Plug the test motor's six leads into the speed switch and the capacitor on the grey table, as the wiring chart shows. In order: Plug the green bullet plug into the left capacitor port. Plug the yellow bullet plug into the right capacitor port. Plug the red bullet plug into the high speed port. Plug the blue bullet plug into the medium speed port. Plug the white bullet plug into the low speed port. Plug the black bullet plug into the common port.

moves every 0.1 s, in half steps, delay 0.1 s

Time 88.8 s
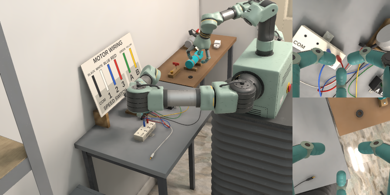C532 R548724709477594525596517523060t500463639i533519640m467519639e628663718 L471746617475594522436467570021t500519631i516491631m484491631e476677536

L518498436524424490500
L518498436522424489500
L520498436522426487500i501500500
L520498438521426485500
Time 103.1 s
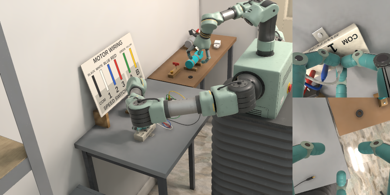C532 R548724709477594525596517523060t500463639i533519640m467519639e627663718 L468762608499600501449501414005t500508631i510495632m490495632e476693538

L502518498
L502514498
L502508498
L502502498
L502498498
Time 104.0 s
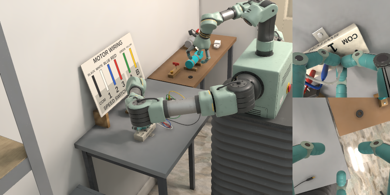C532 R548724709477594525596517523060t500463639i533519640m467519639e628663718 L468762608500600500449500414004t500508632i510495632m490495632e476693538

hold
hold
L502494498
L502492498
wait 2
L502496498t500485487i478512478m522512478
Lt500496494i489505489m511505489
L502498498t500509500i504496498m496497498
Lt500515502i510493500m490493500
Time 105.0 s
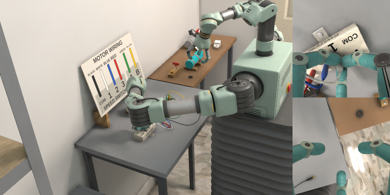C532 R548724709477594525596517523060t500463639i533519640m467519639e628663718 L468762608500600500449500414005t500509631i510496632m490495632e476693538

Lt500516503i511492501m489492501
Lt500508501i508495502m492495502
Lt500501500i503498501m497498501
Lt500499499
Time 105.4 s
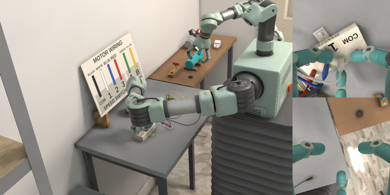C532 R548724709477594525596517523060t500463639i533519640m467519639e628663718 L468762608500600500449500414032t500524633i520488633m480488632e476693538

hold
Lm500501500
L501500496
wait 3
L499488494
L496474489
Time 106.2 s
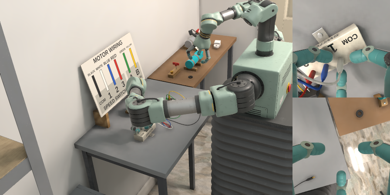C532 R548724709477594525596517523060t500463639i533519640m467519639e628663718 L468762608500600500449500414031t500523632i521488633m480489633e476693538

L491460480
L486452472
L482444459504500511500
L481438453511502522500i499500500m501500500
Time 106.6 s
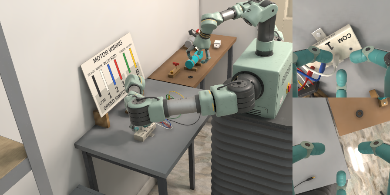C532 R548724709477594525596517523060t500463639i533519640m467519639e628663718 L466757606500600500449500414031t500523632i521488633m480489633e476690536

L494436461517514535500t500498499i496502498m504502498
L514438476520530542500t500498500i498501500m502500500
L540448502515550537500t500497499i496502498m504502498
L559460525506564529500t500498501i499500501m500500501
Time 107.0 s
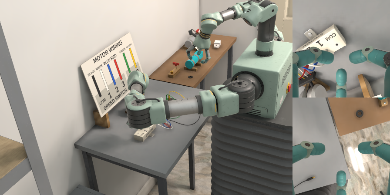C532 R548724709477594525596517523060t500463639i533519640m467519639e628663718 L464747600484598509443498418027t500522632i518489632m482490632e476685524

L573470542496572524500t500498499i497502498m503502498
L576474546493576521500t500499501i500500501m500500501
L578474546491576521500t500498499i497502499m503502499
L578474546491576519500t500499501i501500502m500500502
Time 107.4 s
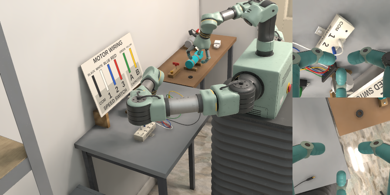C532 R548724709477594525596517523060t500463639i533519640m467519639e628663718 L474742605474595519417488445022t500520632i516491631m484491631e476680526

L578478544491576519500t500498499i498501499m502501499e499468557
L578484546491576517500t500500501i501499501m499499501e501468559
L578490546489576517500
L578494546489574517500
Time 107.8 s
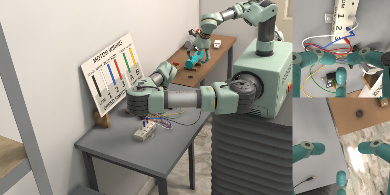C532 R548724709477594525596517523060t500463639i533519640m467519639e628663718 L487738613473593526404476486020t500518632i515491632m485491632e476675534

L578496546487574516500
L576496546487574516500
L576498546487576516500
L578498546489576517500
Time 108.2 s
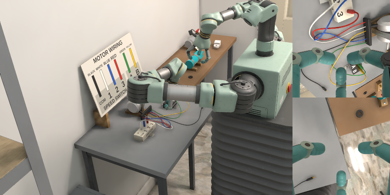C532 R548724709477594525596517523060t500463639i533519640m467519639e628663718 L500738622476592530410467530022t500519633i516490633m484490632e477671546

L578500546489576517500
L578500546489576517500e523476576
L576510546492576515500e522484570
L576522544496576514500
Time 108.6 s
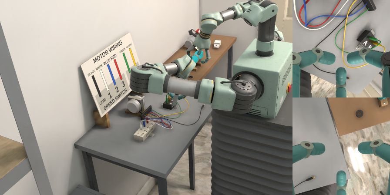C532 R548724709477594525596517523060t500463639i533519640m467519639e628663718 L513738630481592533436463567022t500519633i516490633m484490632e480667559

L576538544502576510500
L574552544509576507500
L572560544512578504500
L572566544512578502500
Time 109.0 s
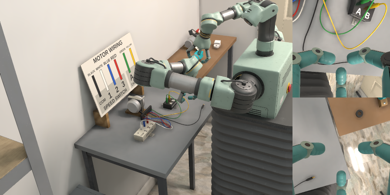C532 R548724709477594525596517523060t500463639i533519640m467519639e628663718 L526743639491592539473460588022t500519633i516490633m484490632e483669569

L572566544512576500500e507558531
L571566541512574500500
L561556538512566500500
L550548530512554502500
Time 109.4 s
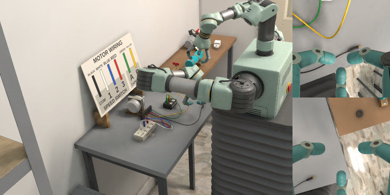C532 R548724709477594525596517523060t500463639i533519640m467519639e628663718 L538755647509589545514454588022t500519633i516490633m484490632e485678575

L533530519508534501500
hold
hold
hold
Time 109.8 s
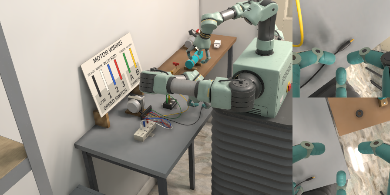C532 R548724709477594525596517523060t500463639i533519640m467519639e628663718 L545761651520587546535450580022t500519633i516490633m484490632e487684579

hold
L505504507
L509512520
L515520531
L515526537
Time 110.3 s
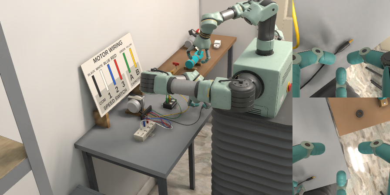C532 R548724709477594525596517523060t500463639i533519640m467519639e628663718 L546762652520587546535450579022t500519633i516490633m484490632e487685580

L515530533
L512532524
L508528513e513522518
L505522507t500496500i497502500m503502500
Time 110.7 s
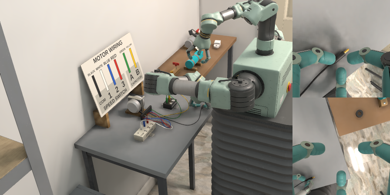C532 R548724709477594525596517523060t500463639i533519640m467519639e628663718 L548767658520587545535450580022t500519633i516490633m484490632e491689585

L502514502t500495500i496503500m504503500
L500508498t500495500
L500508498t500496500i496502501m504501501
Lt500496500i496501501m504501501
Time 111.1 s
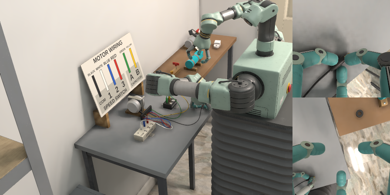C532 R548724709477594525596517523060t500463639i533519640m467519639e628663718 L548770659520587546535450579013t500514633i513494632m487494632e492691586

L500508498t500495500i496501501m504501501
L500510498t500500499i499499500m501499500
Lt500498498i497501498m503500498
Lt500497497i495501496m505501496
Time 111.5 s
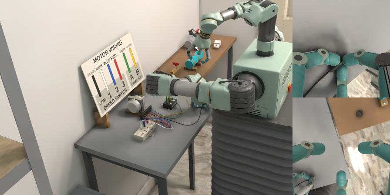C532 R548724709477594525596517523060t500463639i533519640m467519639e628663718 L549770659520587546535450579008t500512633i511496632m489496632e492691587

Li496500498m504500498
L500508498
L500502498
L500496498
L500490498
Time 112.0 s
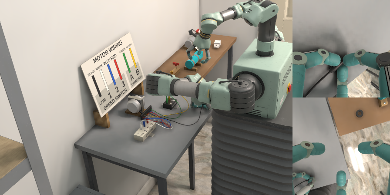C532 R548724709477594525596517523060t500463639i533519640m467519639e628663718 L549770659520587546535450580008t500512632i511496632m489496632e492691587

L501480496
L501468496
L501456496t500498499i496502497m505502497
L503446496
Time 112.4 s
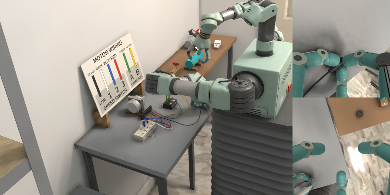C532 R548724709477594525596517523060t500463639i533519640m467519639e628663718 L548768659520587546535450580007t500511632i510495632m489495632e492689586

L503440496
L503454496
hold
hold
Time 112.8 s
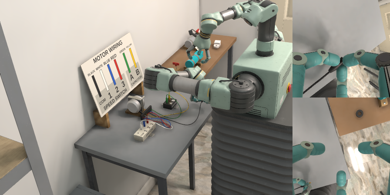C532 R548724709477594525596517523060t500463639i533519640m467519639e628663718 L549760659520587546535450579007t500511632i511495632m489495632e491683586

L500496498
hold
hold
L478484483497494504500e495476491
L457470465493488507500e484454473
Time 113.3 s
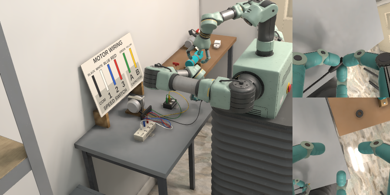C532 R548724709477594525596517523060t500463639i533519640m467519639e628663718 L548759659520587546535450580007t500511632i511495632m489495632e491682586

L429456447490480511500e476434456
L417448435486476514500
L408444429485474516500
L406442429483474516500
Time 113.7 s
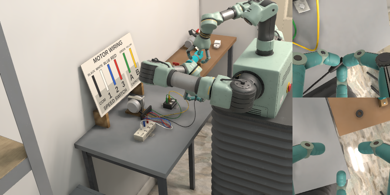C532 R548724709477594525596517523060t500463639i533519640m467519639e627663718 L537752651509590542528457586007t500511632i511495632m489495632e488673580

L404442428485474516500
L404442428483474516500
L404444428481472515500
L402448428477472515500e503430444
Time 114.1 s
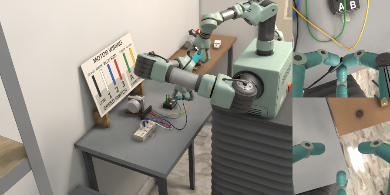C532 R548724709477594525596517523060t500463639i533519640m467519639e628663718 L520743640495594535518467593007t500511632i511495632m489495632e485660569

L400458428470472510500e505438452
L396468427461474502500
L397482432452474495500
L401496434447474488500
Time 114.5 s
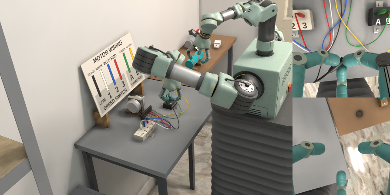C532 R548724709477594525596517523060t500463639i533519640m467519639e628663718 L502736627487598516504484599007t500511632i511495632m489495632e485650560

L405506437444474483500
L407508437444476481500
L408508437444476481500
L408508437444476483500e507538558
